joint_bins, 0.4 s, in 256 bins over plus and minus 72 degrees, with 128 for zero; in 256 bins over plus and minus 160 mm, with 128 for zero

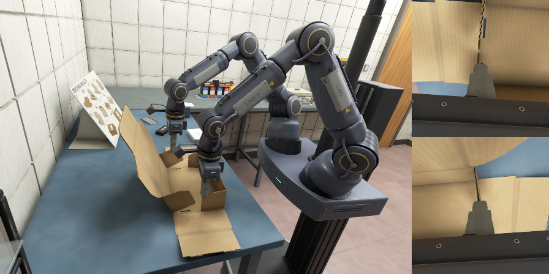R joints -19 50 -10 75 -14 60 19, 562 -101 102, 1 0 -100, 3 -100 0, 0. L joints -39 48 -44 97 15 48 -4, 486 147 79, -1 0 -100, 0 -100 0, 0. Torso joints 577. Base. Camera 637 675 516, -23 -88 -42, -97 20 10

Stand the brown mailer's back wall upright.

125 122 127 146 127 117 132 0 128 128 128 128 128 128 128 0 128 128 128 128
